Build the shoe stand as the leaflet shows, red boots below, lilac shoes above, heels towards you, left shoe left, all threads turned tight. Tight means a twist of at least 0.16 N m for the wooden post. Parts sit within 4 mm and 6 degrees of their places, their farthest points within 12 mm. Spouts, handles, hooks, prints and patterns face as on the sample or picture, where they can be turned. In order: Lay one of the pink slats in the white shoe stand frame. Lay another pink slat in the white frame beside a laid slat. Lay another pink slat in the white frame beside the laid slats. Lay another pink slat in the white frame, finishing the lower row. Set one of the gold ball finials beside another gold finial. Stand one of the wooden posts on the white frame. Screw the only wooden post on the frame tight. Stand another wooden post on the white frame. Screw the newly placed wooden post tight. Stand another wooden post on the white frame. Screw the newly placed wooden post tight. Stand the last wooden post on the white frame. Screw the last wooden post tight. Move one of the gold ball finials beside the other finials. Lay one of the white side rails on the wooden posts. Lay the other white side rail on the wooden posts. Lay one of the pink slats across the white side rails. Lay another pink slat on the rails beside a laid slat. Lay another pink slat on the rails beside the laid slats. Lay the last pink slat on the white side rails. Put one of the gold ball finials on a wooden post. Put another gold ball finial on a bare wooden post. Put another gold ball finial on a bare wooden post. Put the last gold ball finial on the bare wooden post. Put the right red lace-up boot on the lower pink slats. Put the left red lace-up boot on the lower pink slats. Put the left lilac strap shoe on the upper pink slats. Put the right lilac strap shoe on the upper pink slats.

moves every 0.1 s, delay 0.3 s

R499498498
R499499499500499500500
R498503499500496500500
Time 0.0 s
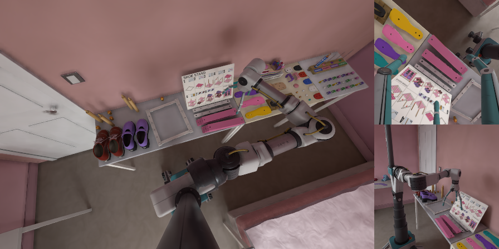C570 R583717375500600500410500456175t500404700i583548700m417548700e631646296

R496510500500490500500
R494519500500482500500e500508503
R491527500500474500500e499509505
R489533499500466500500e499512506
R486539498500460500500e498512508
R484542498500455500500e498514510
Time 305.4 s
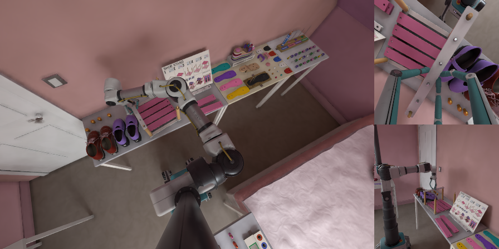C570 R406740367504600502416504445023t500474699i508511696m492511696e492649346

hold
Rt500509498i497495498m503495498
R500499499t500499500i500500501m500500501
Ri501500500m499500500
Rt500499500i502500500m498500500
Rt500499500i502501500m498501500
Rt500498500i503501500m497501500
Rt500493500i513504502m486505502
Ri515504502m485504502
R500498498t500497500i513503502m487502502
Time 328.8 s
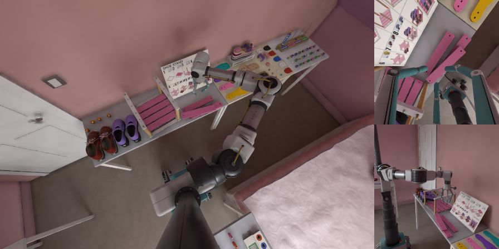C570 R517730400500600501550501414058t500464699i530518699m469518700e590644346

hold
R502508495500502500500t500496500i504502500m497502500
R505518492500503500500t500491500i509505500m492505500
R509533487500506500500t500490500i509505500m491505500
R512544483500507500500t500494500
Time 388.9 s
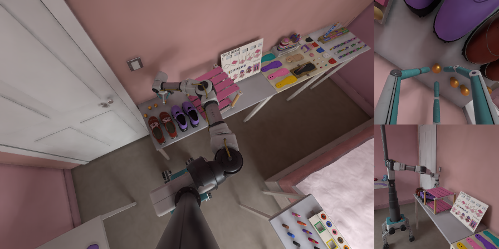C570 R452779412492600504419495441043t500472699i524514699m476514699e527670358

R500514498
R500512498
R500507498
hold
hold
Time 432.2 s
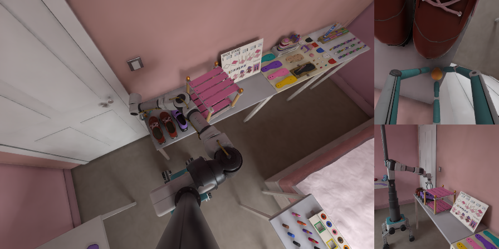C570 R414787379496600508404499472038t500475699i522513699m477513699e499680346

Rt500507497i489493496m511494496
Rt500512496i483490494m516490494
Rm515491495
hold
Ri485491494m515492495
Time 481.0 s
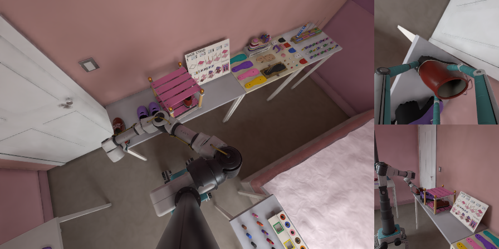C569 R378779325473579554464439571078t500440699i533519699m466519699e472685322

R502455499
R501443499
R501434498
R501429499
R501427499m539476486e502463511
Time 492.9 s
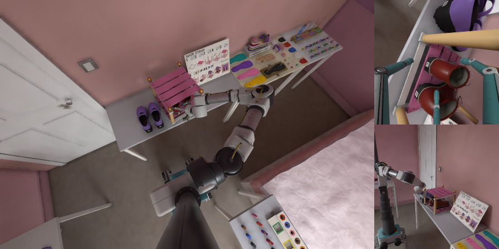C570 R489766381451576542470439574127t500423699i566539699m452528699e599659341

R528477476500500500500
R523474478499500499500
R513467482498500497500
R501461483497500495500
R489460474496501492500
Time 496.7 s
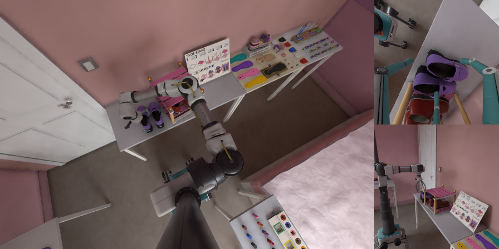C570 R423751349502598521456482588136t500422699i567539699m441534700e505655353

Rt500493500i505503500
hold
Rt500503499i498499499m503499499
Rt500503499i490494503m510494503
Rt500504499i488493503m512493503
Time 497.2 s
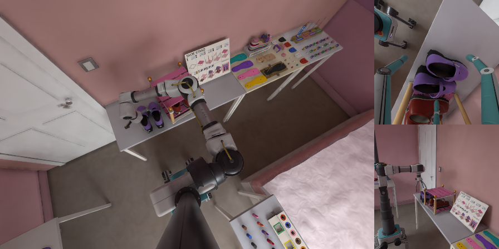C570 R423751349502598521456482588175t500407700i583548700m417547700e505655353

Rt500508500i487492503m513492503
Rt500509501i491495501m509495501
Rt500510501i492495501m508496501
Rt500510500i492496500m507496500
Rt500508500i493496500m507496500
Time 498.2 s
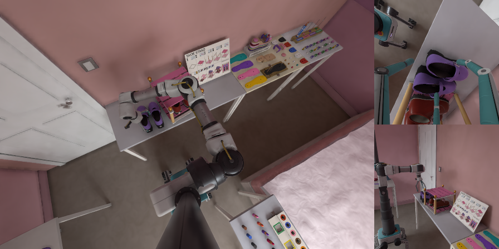C570 R423751349502598521456482588127t500425700i559534703m442534703e505655353

Ri494496498m505497498
Rm504498499
R499504500
R498513501
R498523502499499500500
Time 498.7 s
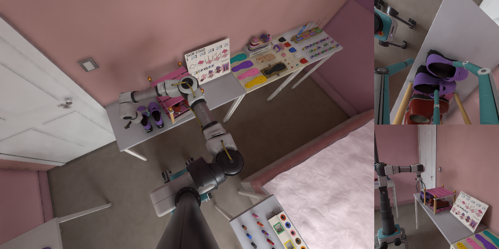C570 R423751349502598521456482588109t500426700i547527700m453527700e505655353

R497530503
R497533504
R497534504
R497534504
R497533503
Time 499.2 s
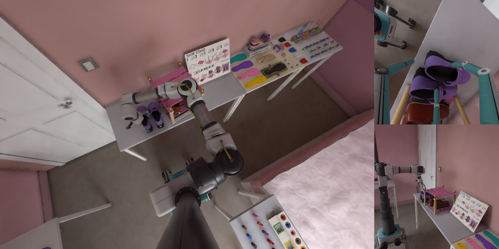C570 R422760351502598520456483588108t500426700i547527700m453527700e504661352

R497533504
R497533504
R497531504
R497526503
R499521502
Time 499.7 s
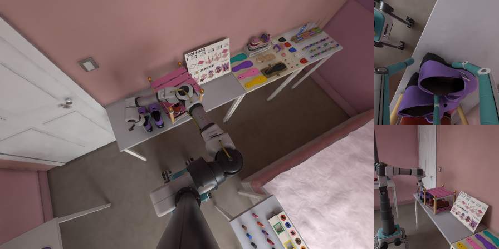C570 R421774353502598520456483588108t500426700i547527700m453527700e502669350

R499516502
R499512501
hold
hold
hold
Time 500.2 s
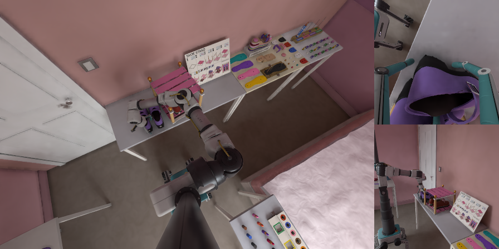C570 R420783354502598520456483588108t500426700i547527700m453527700e500675348

hold
Rt500505500i495497500m504497500
Rt500511500i490495500m509495500
Rt500512500i490494500m510494500
Rt500512500i490494500m510494500
Rt500503500i490494500m511494500
Rt500498500i489494500m511494499
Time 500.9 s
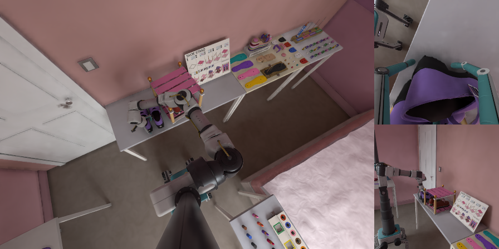C570 R420784355501598520456483588093t500434700i540523700m460523700e500675348

Rt500505500i495497499m505497498
Rt500516499i487492496m514493496
Rt500526498i478487493m523488493
Rt500525499i476484493m526486493
Rt500526498i474481492m527484492
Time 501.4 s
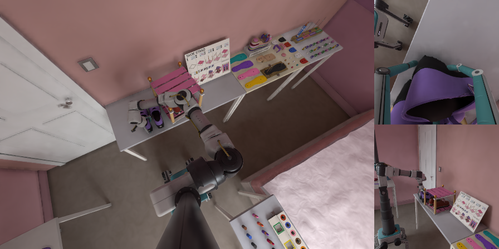C570 R420784355501598520456483588080t500436699i532518700m467518700e500675348

hold
Ri474481492
Rt500524499
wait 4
R500497498
hold
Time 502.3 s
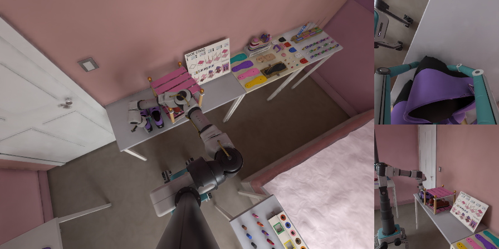C570 R420784354502598519456483588073t500442699i531518699m469517699e500675348

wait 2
R500490499
R499482499
R497473499
R494466500
R489453500
R484442501
R480432501
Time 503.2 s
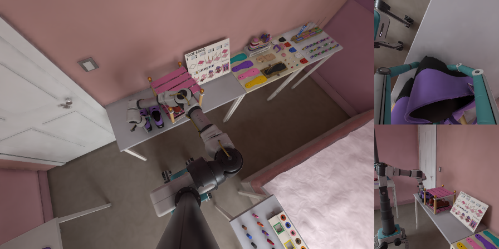C570 R420779354502598519456484588073t500443699i532517699m469517699e501672349

R480429502
R480427503
R484427504
R497433509i472484492m526485493
R513441514502499500500
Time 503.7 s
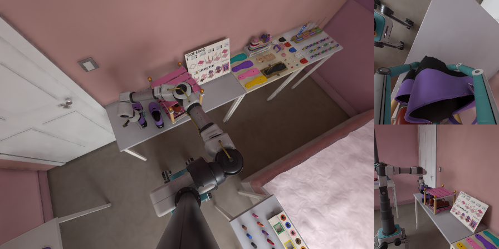C570 R414755355502598519456484588073t500443699i532517699m469517699e498658349

R533453522501498500500
R548463527501497500500
R558471531501497500500
R562475531501497500500
R563476531501496500500i472485492m525485493
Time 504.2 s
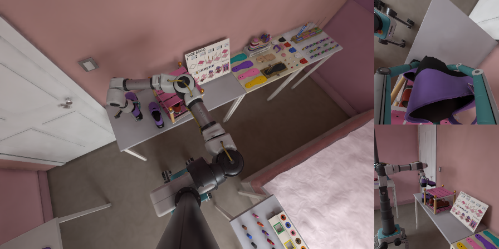C570 R415733360502598520455483588072t500443699i532516699m470517699e503648351

R563477531
R562476531501497500500
R562476531501497500500
R562476531501496500500
R562476531501496500500e559492497
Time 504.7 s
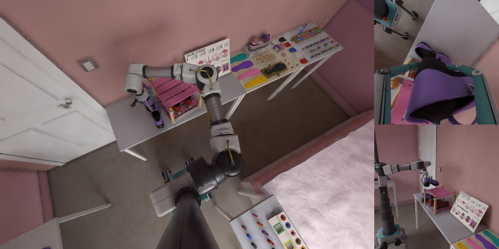C570 R442722375500598520450483585072t500443699i531517699m469517699e533641359

R560479530e558493494
R556483527501497500500
R543494521
R530505514500497500500
R515514507
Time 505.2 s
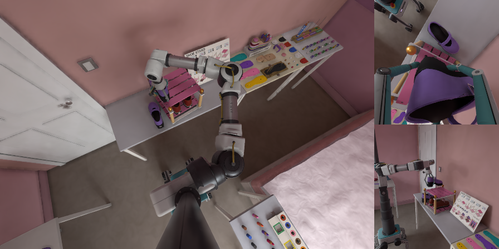C570 R466714388499598520446483582072t500443699i531517699m469517700e557638358

R506518502i473486492m527485492
R501515499501500500500
R500510498502500500500
R499504498
R499502498
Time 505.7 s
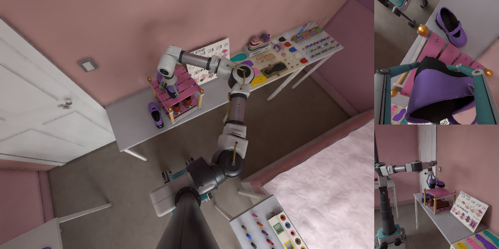C570 R476718393499598519443484581072t500443699i531517699m469517700e563642357

hold
hold
hold
hold
hold
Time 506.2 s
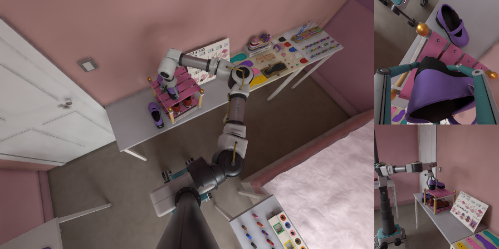C570 R476721393499598520443483581072t500443699i531517699m469518700e563642357

hold
R500497497
hold
hold
R499497498
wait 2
R500503497501500501500
R501508497
R502512496502500501500
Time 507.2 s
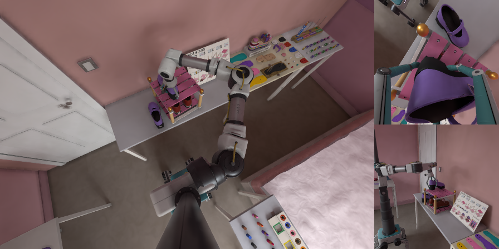C570 R476721393499598520443483581072t500443699i531517699m469518700e563642357

R502512497
R502510497502500501500
R501507498i472486492m527485492
R500504498
hold
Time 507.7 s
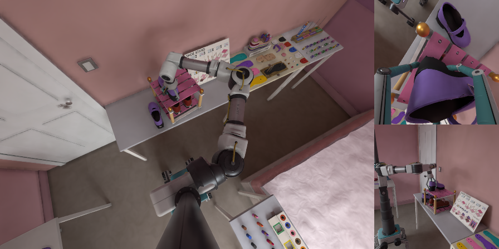C570 R477726393499598521443482581072t500443699i531517699m469518700e564645357

hold
Rt500488499i509505500m490506500
Rt500486499i512507501m488507501
Rt500486499i512507501m488507501
R500500498500500500500t500490499i513507500m488507500
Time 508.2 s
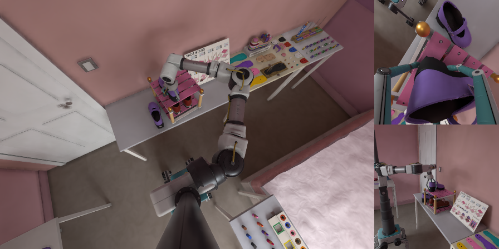C570 R477727393498598521444482580074t500442699i531518699m468518700e564645357

Rt500495501m494504500
Ri503502499m498502499
hold
Ri499499500
Rt500501501
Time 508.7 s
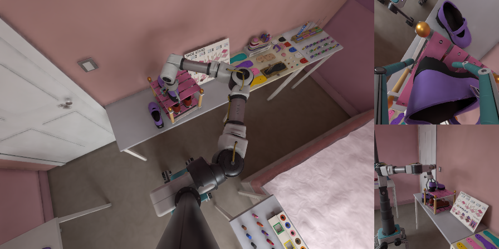C570 R477727393498598521444482580110t500425699i547527699m453527700e564646357

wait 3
R500490498
R501481496
R502472495
R502469494
R502467494
R502467494
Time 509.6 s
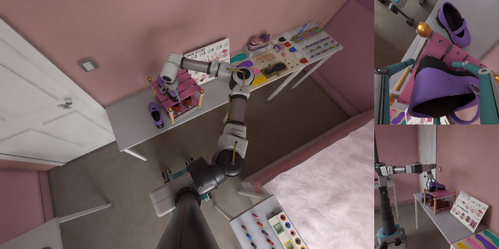C570 R477724392498598521444482580108t500426700i547527699m454527699e565645357

R503467493
R503467493e504484496
R503467494e504485496
R502467494
R501466494500501500500
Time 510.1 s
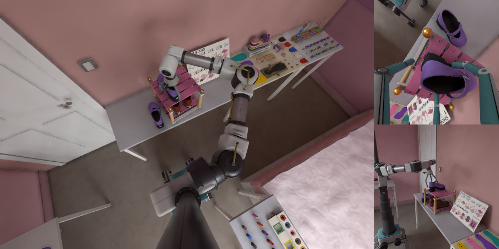C570 R478711391498598521444481580108t500426700i547527699m454527699e566640356

R500467493
R492470489499503501500
R482478481499504501500
R468490471499504502500
R457502462499504502500
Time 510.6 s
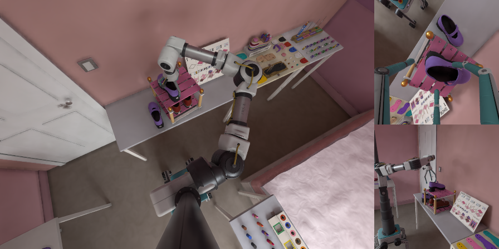C570 R479698389498598521444481581108t500426700i547527699m454527699e567633355

R452514457499504502500e463500507
R451522455499504502500e460503507
R453530456498504502500e460506506
R456537459498505502500
R462546465498505502500
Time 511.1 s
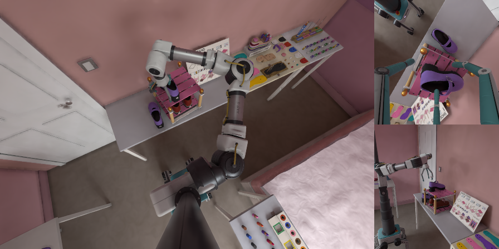C570 R463698374497598520450481585108t500426700i547527699m454527699e554631357

R467553470499505502500
R475560476499505503500
R482564482499504503500
R490567488498504503500
R495567493498504502500
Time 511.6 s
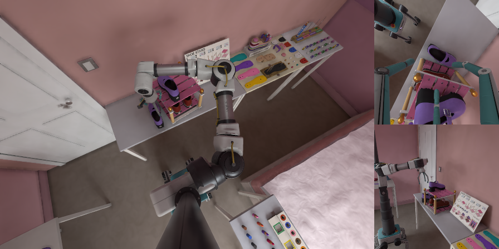C570 R448717361496598518457482588108t500426700i547527699m454527699e539638359

R498561497499503502500
R499551499499502501500
R499538500500501501500
R499525501
R499514501
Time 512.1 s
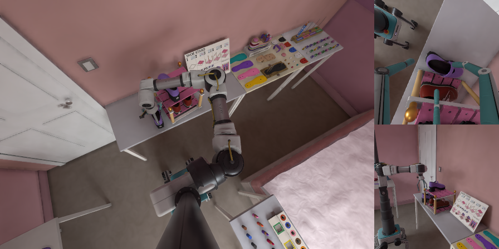C570 R446742358494599516462483591108t500426700i547527699m454527699e535650360

hold
hold
hold
hold
Ri504503500m495502500
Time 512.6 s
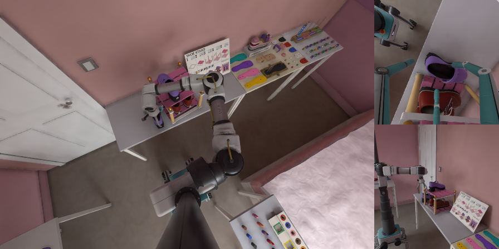C570 R445751359494599516462483591108t500426700i547527699m454527699e535656360

Rt500499500i509506500m491505500
Rt500493500i513508500m487507500
Rt500488500i514508500m486508500
Rt500484500i515508500m485509500
Rt500490501i515509500m485509500
Rt500491500i514508500m485509500
Ri511507500m488507500
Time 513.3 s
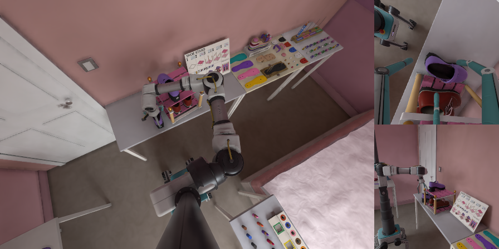C570 R445750359494599516462483591139t500416700i563536700m438536700e535656360

Ri508505500m492504500
Rm494503499
Rt500498498i495497501m499500499
Ri490494503m498501498
Rt500500499i490494503m501500499
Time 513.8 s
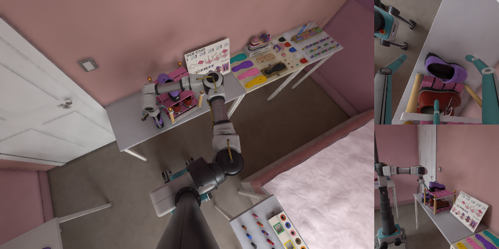C570 R445750359494599516462483591175t500404700i583548699m419547700e535656360

Rt500504500i491495502m500500499
Rt500505501i494496501
Rt500505500i495497500
Rt500506500i495497500m499501499
Rt500506500i495497500m499500499
